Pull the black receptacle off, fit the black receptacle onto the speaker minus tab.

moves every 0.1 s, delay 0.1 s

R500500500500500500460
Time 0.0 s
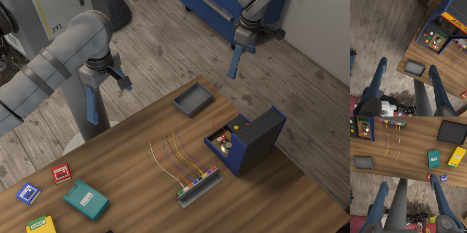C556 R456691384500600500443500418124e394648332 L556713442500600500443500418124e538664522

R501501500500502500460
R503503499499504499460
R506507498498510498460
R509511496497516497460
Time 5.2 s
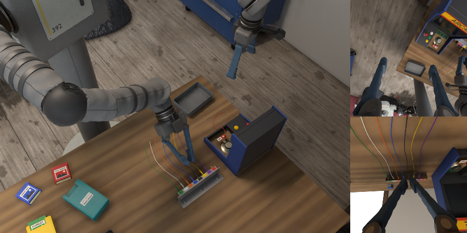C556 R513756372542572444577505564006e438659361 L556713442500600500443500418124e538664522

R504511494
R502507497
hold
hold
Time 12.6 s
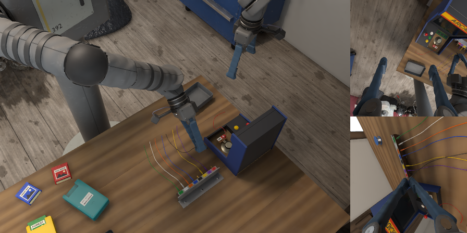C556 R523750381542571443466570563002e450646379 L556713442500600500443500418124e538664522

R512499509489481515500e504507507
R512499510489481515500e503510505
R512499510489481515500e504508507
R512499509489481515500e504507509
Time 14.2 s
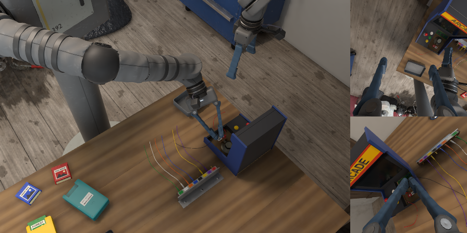C556 R539750393542571443409534474002e454656390 L556713442500600500443500418124e538664522

R511505508489481515500e503514511
R510508508489481515500e502515511
R508510507489482514500e502514511
R506513505491484512500e502514511
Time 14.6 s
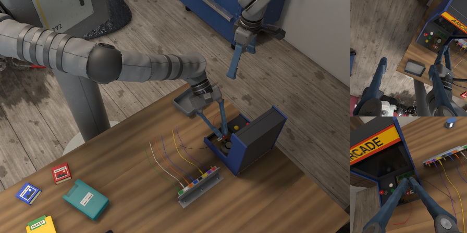C556 R542752396542571443413514453002e455660394 L556713442500600500443500418124e538664522

R504515503492487510500e500516509
R503516503e499518506
R502515502e498519504
R502510501
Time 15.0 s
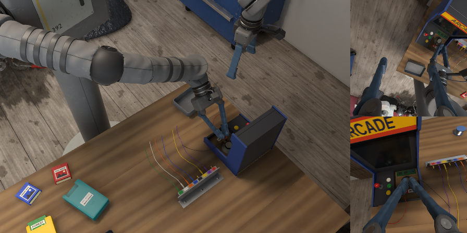C556 R544756397542571443419501441002e456665397 L556713442500600500443500418124e538664522

hold
R500502500
hold
hold
hold
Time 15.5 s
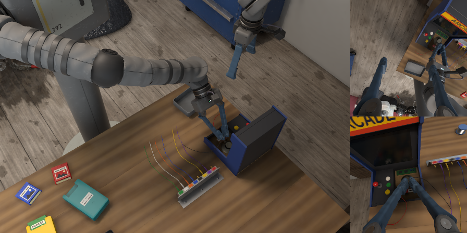C556 R544758397542571443420500440002e455668397 L556713442500600500443500418124e538664522

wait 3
R500501500
R500502499
R500503499
R500503500
R500503500
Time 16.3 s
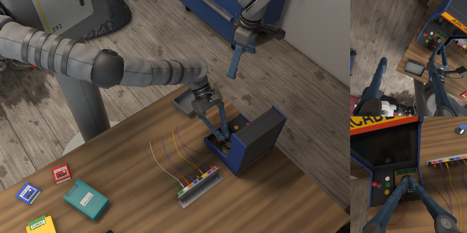C556 R544759397542571443420500440002e455669397 L556713442500600500443500418124e538664522

hold
R500503500
R500504500
hold
